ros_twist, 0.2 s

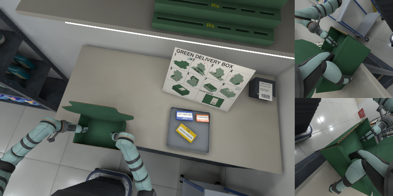R 480 -119 875, 27 -25 -93, 4 97 -25, 81, tips 13 -6 103, 18 91 103, 3 90 105. L 481 120 873, 25 0 -97, -5 100 -1, 31, tips 13 -21 104, 17 -65 106, 4 -64 106. Base. Camera 384 -277 1861, 34 6 -94, 19 -98 1

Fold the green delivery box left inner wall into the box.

right_twist: {linear: {x: 0.000, y: 0.000, z: 0.000}, angular: {x: 0.00, y: 0.00, z: 0.00}}
right_gripper: {position: 0.081}
right_thumb: {thumb_x: 0.000, thumb_y: 0.000, thumb_z: 0.000}
right_index: {index_x: 0.000, index_y: 0.000, index_z: 0.000}
right_middle: {middle_x: 0.000, middle_y: 0.000, middle_z: 0.000}
left_twist: {linear: {x: 0.016, y: 0.008, z: 0.002}, angular: {x: 0.00, y: 0.00, z: 0.00}}
left_gripper: {position: 0.027}
left_thumb: {thumb_x: 0.000, thumb_y: -0.008, thumb_z: 0.000}
left_index: {index_x: 0.000, index_y: 0.000, index_z: 0.000}
left_middle: {middle_x: 0.000, middle_y: 0.000, middle_z: 0.000}
cmd_vel: {linear: {x: 0.000, y: 0.000}, angular: {z: 0.00}}
